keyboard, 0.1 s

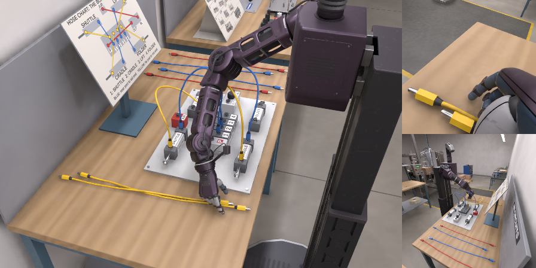R 66 963 833, 49 87 4, -19 15 -97, 40, tips 13 5 104, 14 78 105, 5 37 62, -8 34 55, -18 33 50. Base. Camera 1839, 0 64 77, 100 1 0

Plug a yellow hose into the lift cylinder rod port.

> r3 z3 index 0 -2 1
